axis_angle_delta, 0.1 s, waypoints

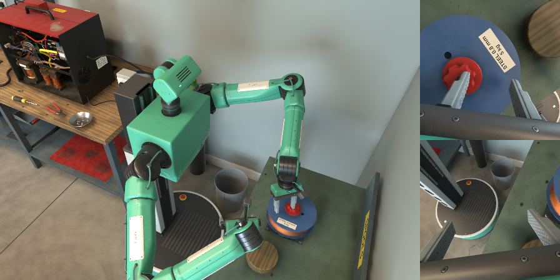R 437 -193 182, -39 59 -71, 84 54 0, 110. L 579 -34 142, 15 -15 -98, -74 -68 -2, 60. Base. Camera 623 -787 1204, -32 64 -70, 89 45 0

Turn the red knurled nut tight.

right position: 0.0 0.1 0.0; rotation: -0.58 0.81 0.01 0.3
left position: 0.8 2.1 -0.6; rotation: -0.07 0.74 0.67 1.1; gripper: 6.0
base: 0.0 0.0 0.1
